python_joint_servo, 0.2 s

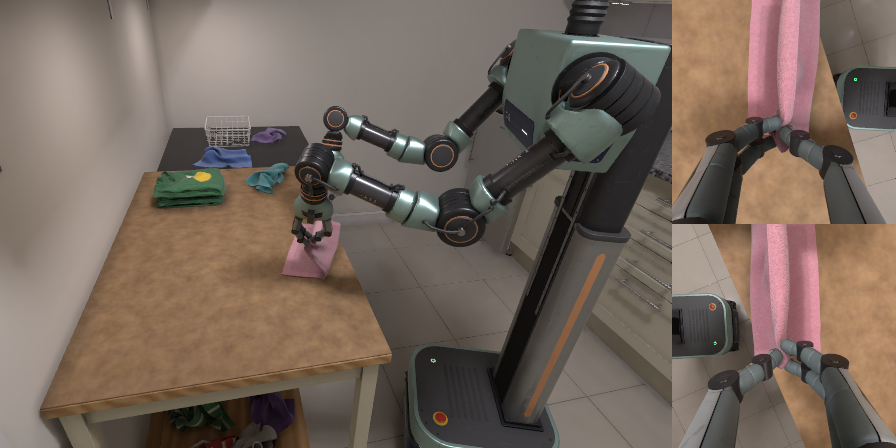R joints 31 -10 79 9 -105 7, 579 -99 107, 5 30 -95, 100 0 5, 0, tips 0 -10 145, 12 4 148, -12 7 145. L joints 30 -6 80 13 -106 6, 578 124 107, 5 -30 -95, -100 0 -5, 0, tips 0 3 144, 12 -10 145, -12 -11 147. Torso joints 741. Base. Camera 451 944 632, 7 -86 -50, -99 -12 5
right.servo_j([0.537, -0.167, 1.374, 0.161, -1.835, 0.119])
right.gripper.move(0.000)
right.move_thumb(0.000, -0.010, 0.145)
right.move_index(0.012, 0.004, 0.148)
right.move_middle(-0.012, 0.007, 0.145)
left.servo_j([0.529, -0.107, 1.396, 0.219, -1.850, 0.111])
left.gripper.move(0.000)
left.move_thumb(0.000, 0.003, 0.144)
left.move_index(0.012, -0.010, 0.145)
left.move_middle(-0.012, -0.011, 0.147)
torso.move(0.741)
base.move(0.000, 0.000, 0.000)

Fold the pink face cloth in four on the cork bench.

right.servo_j([0.601, -0.175, 1.229, 0.109, -1.759, 0.107])
right.move_thumb(0.000, 0.003, 0.140)
right.move_index(0.012, -0.009, 0.142)
right.move_middle(-0.012, 0.002, 0.143)
left.servo_j([0.587, -0.122, 1.264, 0.154, -1.778, 0.096])
left.move_thumb(0.000, -0.020, 0.129)
left.move_index(0.012, 0.004, 0.138)
left.move_middle(-0.012, 0.013, 0.135)
